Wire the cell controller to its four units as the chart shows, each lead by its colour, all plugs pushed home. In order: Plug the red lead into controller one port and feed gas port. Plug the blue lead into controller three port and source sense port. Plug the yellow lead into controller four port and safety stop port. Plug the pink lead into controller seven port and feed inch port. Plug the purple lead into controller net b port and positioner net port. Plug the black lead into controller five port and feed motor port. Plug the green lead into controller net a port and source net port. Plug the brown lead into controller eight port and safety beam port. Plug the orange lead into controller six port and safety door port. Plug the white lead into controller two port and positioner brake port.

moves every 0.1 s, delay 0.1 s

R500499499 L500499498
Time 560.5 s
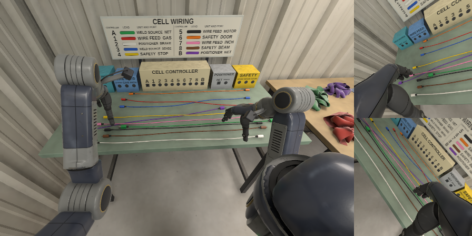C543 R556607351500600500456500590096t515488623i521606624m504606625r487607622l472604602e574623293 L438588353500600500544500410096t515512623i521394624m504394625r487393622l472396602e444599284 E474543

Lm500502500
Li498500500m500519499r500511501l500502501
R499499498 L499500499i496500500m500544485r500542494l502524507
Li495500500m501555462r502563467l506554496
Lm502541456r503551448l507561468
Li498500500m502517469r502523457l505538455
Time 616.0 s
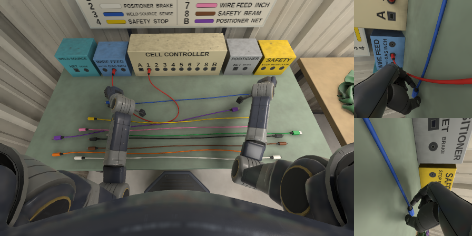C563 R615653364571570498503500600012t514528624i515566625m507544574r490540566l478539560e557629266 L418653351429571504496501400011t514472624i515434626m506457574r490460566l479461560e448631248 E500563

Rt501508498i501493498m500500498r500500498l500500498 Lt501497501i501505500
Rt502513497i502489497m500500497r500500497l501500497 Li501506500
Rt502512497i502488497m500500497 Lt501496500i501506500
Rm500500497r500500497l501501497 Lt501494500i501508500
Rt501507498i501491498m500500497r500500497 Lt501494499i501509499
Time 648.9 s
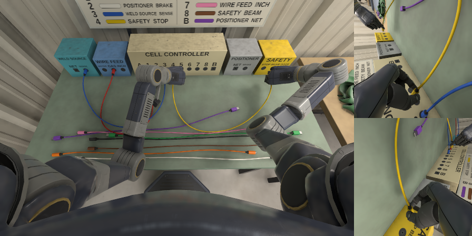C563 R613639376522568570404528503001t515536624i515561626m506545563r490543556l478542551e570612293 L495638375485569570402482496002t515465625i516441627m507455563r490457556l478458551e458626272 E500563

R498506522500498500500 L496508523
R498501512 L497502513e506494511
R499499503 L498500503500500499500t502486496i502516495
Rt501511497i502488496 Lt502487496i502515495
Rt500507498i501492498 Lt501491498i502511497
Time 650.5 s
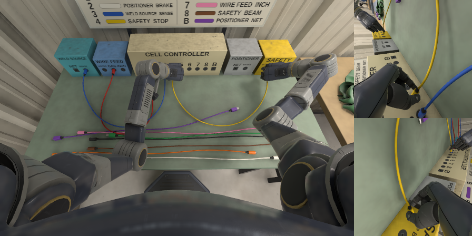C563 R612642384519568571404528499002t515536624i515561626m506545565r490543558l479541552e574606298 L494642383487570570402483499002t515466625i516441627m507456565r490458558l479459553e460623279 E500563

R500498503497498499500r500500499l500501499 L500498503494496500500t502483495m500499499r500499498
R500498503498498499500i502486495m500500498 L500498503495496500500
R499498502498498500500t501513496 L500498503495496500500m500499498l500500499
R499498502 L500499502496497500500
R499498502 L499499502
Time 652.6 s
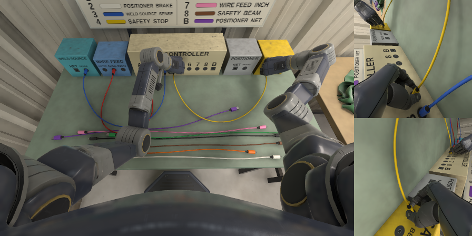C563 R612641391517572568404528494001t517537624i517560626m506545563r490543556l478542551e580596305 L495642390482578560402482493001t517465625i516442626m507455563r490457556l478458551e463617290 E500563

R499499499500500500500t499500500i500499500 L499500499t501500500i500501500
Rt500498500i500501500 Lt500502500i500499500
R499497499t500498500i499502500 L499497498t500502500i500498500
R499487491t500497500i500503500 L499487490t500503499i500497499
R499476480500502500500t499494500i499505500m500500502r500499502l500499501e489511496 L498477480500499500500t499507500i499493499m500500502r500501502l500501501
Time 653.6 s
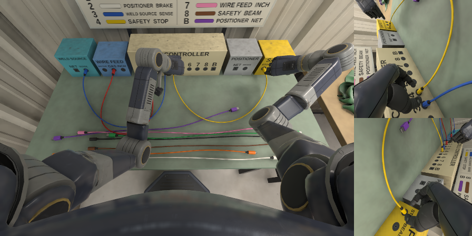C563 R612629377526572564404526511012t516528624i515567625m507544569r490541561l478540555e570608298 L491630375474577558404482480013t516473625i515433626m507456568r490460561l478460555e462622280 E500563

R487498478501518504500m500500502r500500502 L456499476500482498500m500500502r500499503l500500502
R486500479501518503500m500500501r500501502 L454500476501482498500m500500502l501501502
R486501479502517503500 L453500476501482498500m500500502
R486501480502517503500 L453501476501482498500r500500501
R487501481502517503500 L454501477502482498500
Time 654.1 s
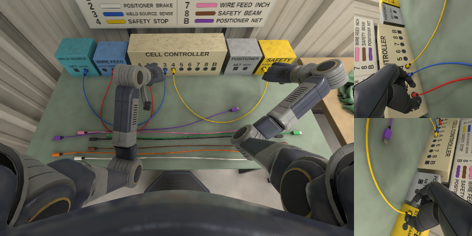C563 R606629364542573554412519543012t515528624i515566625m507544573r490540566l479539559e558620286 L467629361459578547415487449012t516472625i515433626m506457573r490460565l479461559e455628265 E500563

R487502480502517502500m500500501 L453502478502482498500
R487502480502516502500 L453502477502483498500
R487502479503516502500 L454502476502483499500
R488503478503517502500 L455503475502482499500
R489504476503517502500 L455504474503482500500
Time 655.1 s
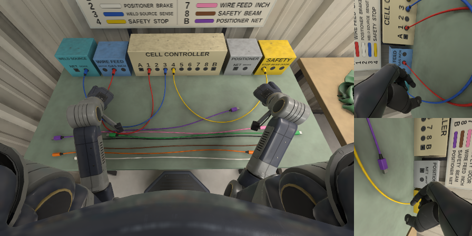C563 R595633339564573526456506590012t515528624i515566625m507543574r490541566l479539559e549631243 L417633333439577520466497406012t516472625i515434626m506457574r491460566l479461559e445630234 E500563

R497509464503516500500 L467510465502484504500e491487460
R497509465503516500500 L470510467502485504500e496487466
R497508471503514500500 L475509472502487504500e501489474
R498506478502510500500e507489475 L481506479501491503500e502492482
R500503488501506500500 L490503488500495502500
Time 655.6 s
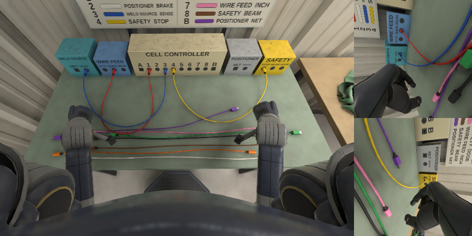C563 R593638320570571511485500599012t515528624i515566625m507543574r490541566l479539559e555624217 L399638315430572504495500400012t516472625i515434626m506457574r491460566l479461559e442623215 E500563

R500501496
hold
L500500500
hold
hold
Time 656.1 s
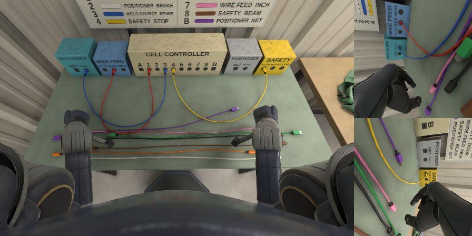C563 R592638317570571507490499599012t515528624i515566625m507543574r490541566l479539559e557622213 L396639312429571500499500400012t516472625i515434626m506457574r491460566l479461559e442622212 E500563

R501500499
R502501499
hold
hold
L501499499
hold
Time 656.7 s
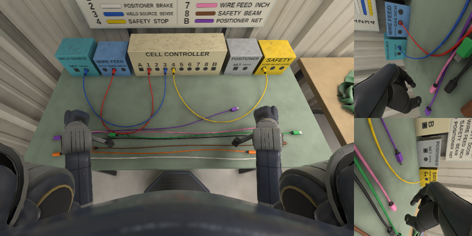C563 R593639316570571507490499599012t515528624i515566625m507543574r490541566l479539559e556622213 L396639312429571500499500400012t516472625i515434626m506457574r491460566l479461559e442622212 E500563

R497504500 L494504501
R491512501499500499500 L483513505
R488518502 L476518507500499500500
R488520502 L476520507
R491520501 L482521505
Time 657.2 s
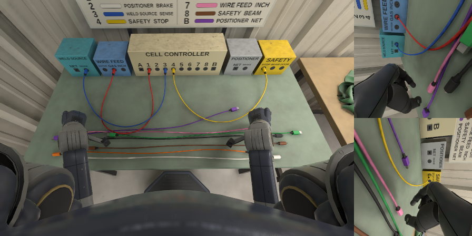C563 R589645317571570507490500600012t515528624i515566625m507543574r490541566l479539559e557622212 L388645314429571500500499400012t516472625i515434626m506457574r491460566l479461559e443623215 E500563

R496519500 L492519502501500500500
R501515498 L501514497
R504508495 L507508490
R507503495 L514503489
R510501497 L522500494
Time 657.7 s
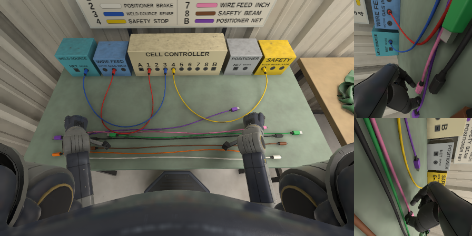C563 R589652317571570507490500599012t515528624i515566625m507543574r490541566l479539559e557621210 L387653313429571500500500400012t515472625i515434626m506457574r491460566l479461559e444623214 E500563

R511501499 L524500498
R509502501 L519501500t501500499
R505503501t501499500 L511502500
hold
hold
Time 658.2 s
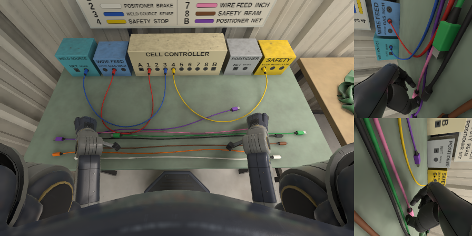C563 R592653317571570507490500599012t514528624i515566625m507543574r490541566l479539559e557621210 L396653312429570500500501400012t515472624i515434626m507457574r491460566l479461559e444621210 E500563

Li500501499
Rt502504500i500496500 Lt501497501i501507500
Li501506500
Rt501505500i500496500 Lt501496500
Rt500504500i500495500 Lt501494500i501508500
Ri501495500
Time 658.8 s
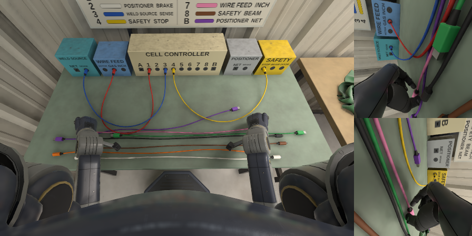C563 R592653317571570507490500599008t515531624i515564625m507543574r490541566l479539559e557621210 L396653312429570500500501400008t514470625i515437626m507457574r491460566l479461559e444621210 E500563

Rt501504500i501494500 L500502499t500495500i501509499
Rt500504500i501493499 Lt500498499
Rt500499500i501492499 Lt501492498i502513497m500500499r500500499
Rt500503499i501492498m500500499r500500499 Lt501487496i503518494m500500497r500500497l500500497
Rt501509497i502488496m500500497r500500497l500500498 Lt502484495i504520493
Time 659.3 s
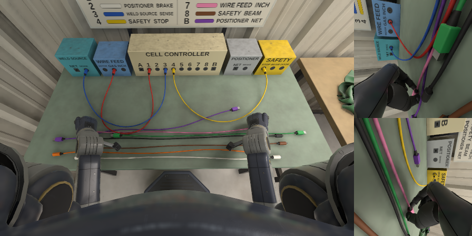C563 R592653317571570508490500599003t515534625i515561626m507544574r490541566l479539559e557621210 L397653313429570501500501400003t515467625i515440627m506457574r491460566l479461559e444621210 E500563

Rt502515495i503485494l501500497 Li504520493m500500497r500500497l501500497
Rm500500497r500500497 Li503519493m500500497r500500497l501499498
Ri503485495m500500497r500500497l501501497 Lm500500497l501499498
Rm500500497r500500497 Lm500500497r500500497l500500498
Rm500500497r500500497l500500498 Lm500500497r499500497l500500498
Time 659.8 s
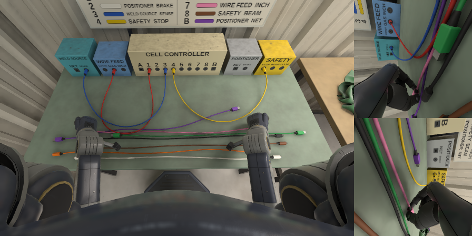C563 R592653317571570508490500599002t515535624i516560626m507544570r490540562l479539556e557621210 L397653313429570501500501400002t514466624i516442627m507457569r491460561l479460555e444621210 E500563

Rm500500497r500500497l500500498
Lm500500497r500499498l500499498
R499495498m500500497r500501497l500501498 L500494499
R497480498 L503480498
R495470491501499500500t501511497i501487496m500500497l500501498 L505470492499501500500t502487496i503517494m500499498r499499499l500499499
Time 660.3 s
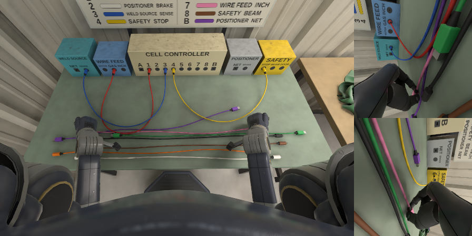C563 R592652316571570507490500599002t515535624i517560626m507544566r490540558l479540553e557621210 L397652312429571500500500400002t514466625i516442627m507456565r490460558l479459552e444621210 E500563

R494471476501498499500t501507498i500491497m500501498r499501499 L506471478498503500500t501491497i502513496
R492477464501496498500t501506498i500492497r499502500l500501500 L508476468496505501500t501492498i502511497m500499500r499498499
R489482460501493497500m500500501 L509481464495508501500t501491498i502512497r500499500l500500501
R483484475501489497500t501509497i501491497 L511483479495512501500t501489497i502513496r500499500
R476484502500485497500t502511497i502490497m499500500 L512482505496515502500t501490497i502512496
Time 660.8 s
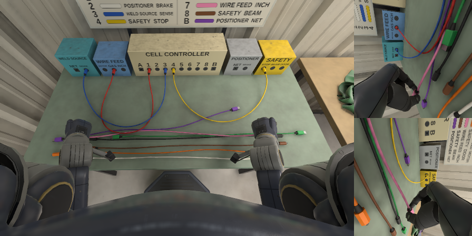C563 R588638303572568513483499599003t515534624i516559626m507545563r490543557l478542552e559608194 L401638300429570502492495400003t515467625i516442627m507455564r490458557l478458551e442611198 E500563

R473484525498483497500t501509498i501492498r500500499 L514482527497517502500i502510497
R473485537498482497500t501507498i501494498 L514482538498517502500
R472485541498482498500i501493498m500500501r500499500 L514483542498516502500t501490498i501510497m500501501r500500501
R472485541498482498500t501508498i501491498r500500501 L513483542499516502500t501489497i501512496
R472486541498482497500t501510497i501490497 L513484541500517502500t502488497i502514495m500500499r500500499
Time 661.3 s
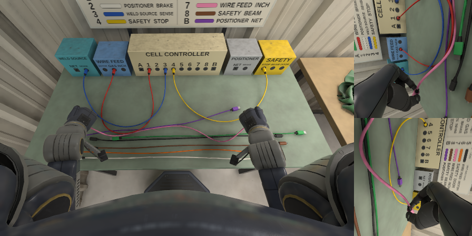C563 R574629316568565534453503588003t515534624i516560626m506545564r490542557l478542552e569614204 L408628314429568521462489408003t514467625i516442627m507455564r490458557l478458552e434620210 E500563

R471487540499482497500t502511497i502489496m500500499r500501499 L513486541500517502500t502486496i503515495l500500499
R471489539499481498500t502512496i502487495l500500499 L512489540499517502500t502485495i503516494
R472492537498481498500t502514496 L512492538499518501500t501483495i502517494r500499499
R472496535498482498500i502486495m500500499 L513496535500519501500t502483495
R472499532498483499500 L512499532500519501500m500500499
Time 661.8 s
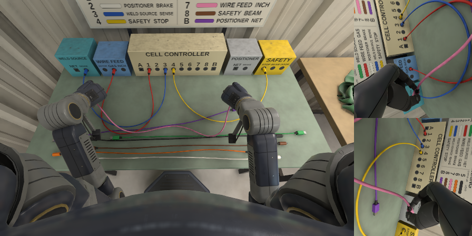C563 R557623339555563554426508566002t515534624i516559626m506545564r490543556l478542551e558629234 L416621337438567542435486426003t515467625i516443627m507455564r490458556l478458551e449631245 E500563

R473502528498483499500 L511502528499519501500i503518493
R474506525498484499500 L512506526499519501500
R474508523498485499500 L512510524499518501500e509492528
R474510522497485499500 L511512523499518501500t502485495i503516494
R475512521497485499500 L510513522499518501500t501489497i502512496
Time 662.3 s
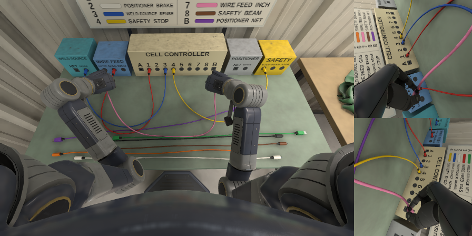C563 R541625355538565566409513539002t515535624i516559626m506545563r490543556l478542551e544631252 L423624354456567560413484454003t515467625i516443626m507455563r490457556l478459551e459628266 E500563

R476513521497485498500 L510515522499518500500t501490497i502510497m500500501
R478514522497486498500e484493525 L509516523499517500500r500500501l501500501
R481516524498486499500 L507518524498516500500m500500502r500501501
R486519525498487500500 L505521526498515500500t501489497i501512496
R495523527498489500500 L502524527499512500500t501488497i501513496
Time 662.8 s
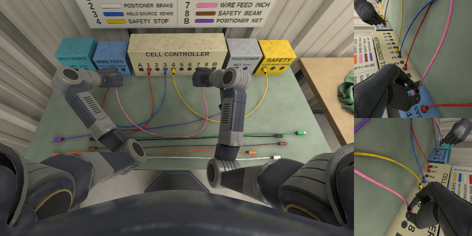C563 R528633369521568570402518512002t515535624i516559626m506545563r490543556l478542551e536627266 L429633368477568570403482486003t515467625i516442627m507455564r490457557l478459552e458623279 E500563

R499520527499492501500 L500520527499508500500t501486496i502515495m500500499r500499499l500500499
R500511526500496501500 L499510525499504500500t502485495i503516494
R501503518 L499502518t502484495i503517494m500500498
R501500507 L500500507t502483495i503518494
Rt501512496i502489497 Lt501485496i502515495
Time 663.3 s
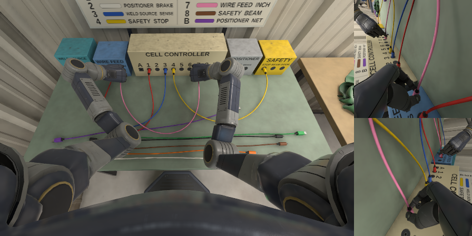C563 R526642383511570571401517499002t515535624i516559626m506545563r490543556l478542551e535622278 L430642382487570570402482499003t515467625i516443627m507455564r490457556l478459551e454617290 E500563

Rt501508497i501493498 Lt501490497i502511496
Rt501507498i501494498m500500501l501500501 Lt501491498i502510497m500500501
Rr500500501 Lm500500502r500501501l501500501
Rm500500502r500499501l501499501 Lt500490497
Rr500499501l500499501
